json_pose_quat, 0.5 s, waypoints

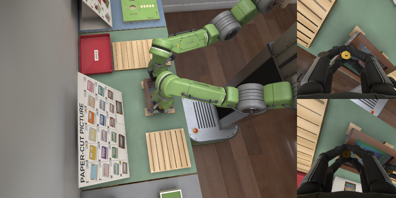R 486 -68 78, -2 0 -100, -46 89 1, 0, tips 19 -5 147, 18 5 146, -18 4 147, -18 -3 145. L 487 84 78, 0 1 -100, 63 -77 -1, 0, tips 19 4 146, 18 -7 146, -18 -4 146, -18 6 146. Base. Camera 624 349 941, -9 -34 -94, -99 13 5
{"right": {"position": [0.486, -0.068, 0.078], "rotation": [0.010, 0.238, -0.971, -0.003], "gripper": 0.000, "thumb": [0.019, -0.005, 0.147], "index": [0.018, 0.005, 0.146], "middle": [-0.018, 0.004, 0.147], "ring": [-0.018, -0.003, 0.145]}, "left": {"position": [0.487, 0.084, 0.078], "rotation": [0.003, -0.942, -0.336, 0.000], "gripper": 0.000, "thumb": [0.019, 0.004, 0.146], "index": [0.018, -0.007, 0.146], "middle": [-0.018, -0.004, 0.146], "ring": [-0.018, 0.006, 0.146]}, "base": [0.000, 0.000, 0.000]}

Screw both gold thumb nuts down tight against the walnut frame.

{"right": {"rotation": [0.011, 0.145, -0.989, -0.002], "gripper": 0.033, "thumb": [0.018, -0.025, 0.147], "index": [0.018, 0.025, 0.147], "middle": [-0.018, 0.025, 0.147], "ring": [-0.018, -0.026, 0.147]}, "left": {"rotation": [0.004, -0.968, -0.250, 0.001], "gripper": 0.033, "thumb": [0.019, 0.025, 0.147], "index": [0.018, -0.024, 0.147], "middle": [-0.018, -0.028, 0.146], "ring": [-0.018, 0.028, 0.147]}}
